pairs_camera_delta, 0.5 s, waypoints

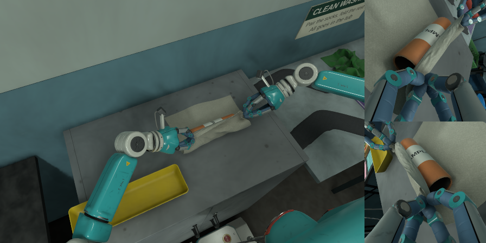R 224 -29 833, -78 56 28, 53 36 76, 0, tips 0 -4 125, 12 0 121, 0 1 121, -7 0 127. L 24 53 787, 76 -3 65, 41 -76 -51, 0, tips 0 7 122, 10 0 120, 0 -4 123, -8 0 123. Camera 771, 2 -51 -86

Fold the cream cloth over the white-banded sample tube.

R: position x=-11 y=-24 z=+16 rotation rx=-29.3 ry=+15.1 rz=+12.9 thumb thumb_x=+0 thumb_y=+32 thumb_z=-27 index index_x=-33 index_y=+0 index_z=-28 middle middle_x=+0 middle_y=-32 middle_z=-31 ring ring_x=+46 ring_y=+0 ring_z=-44 | L: position x=-14 y=-22 z=+16 rotation rx=-23.8 ry=+5.1 rz=-25.9 thumb thumb_x=+0 thumb_y=-26 thumb_z=-21 index index_x=-30 index_y=+0 index_z=-25 middle middle_x=+0 middle_y=+34 middle_z=-35 ring ring_x=+37 ring_y=+0 ring_z=-34
